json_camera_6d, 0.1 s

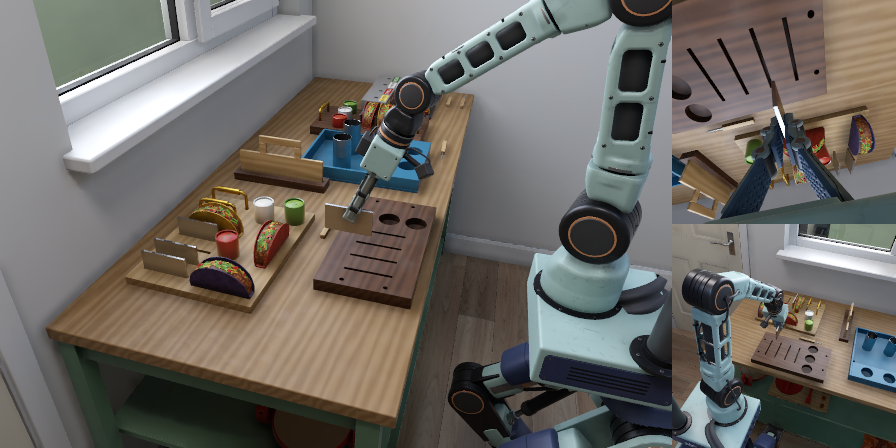R 34 -25 1081, -38 71 59, -29 51 -81, 4. Base. Camera 707, 2 -84 -54
{"arm": {"position": [0.034, -0.025, 1.081], "rotation": [0.877, 0.480, -0.010, -0.290, 0.514, -0.807], "gripper": 0.004}, "base": [0.000, 0.000, 0.000]}

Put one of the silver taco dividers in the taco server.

{"arm": {"position": [0.074, -0.004, 1.089], "rotation": [0.884, 0.467, -0.011, -0.282, 0.516, -0.809], "gripper": 0.000}, "base": [0.000, 0.000, 0.000]}
